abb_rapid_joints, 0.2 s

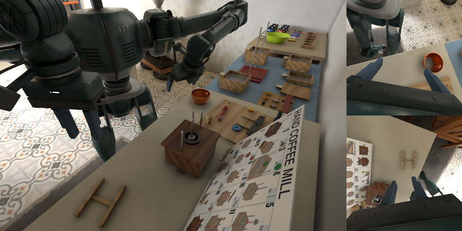R joints 108 27 -89 83 -75 102 87, 496 -118 273, 0 -1 -100, -50 -86 1, 40. L joints 120 64 -121 132 125 -92 64, 227 238 164, -51 -2 -86, -4 100 0, 110. Torso joints 355. Base. Camera 804 -62 512, -72 32 -62, 42 91 -2
T_ROB_R: MoveAbsJ [107.7,27.2,-88.7,82.6,-75.4,101.6,87.3], vmax, fine, tool0;
T_ROB_R: g_MoveTo 39.6;
T_ROB_L: MoveAbsJ [120.0,64.0,-120.6,132.4,125.2,-92.1,64.4], vmax, fine, tool0;
T_ROB_L: g_MoveTo 110.0;
Set_torso [354.9];
Set_base [0.0,0.0,0.0];

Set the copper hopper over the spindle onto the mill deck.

T_ROB_L: MoveAbsJ [122.7,83.2,-123.2,138.0,121.3,-95.0,74.9], vmax, fine, tool0;
Set_base [0.0,-0.1,0.0];
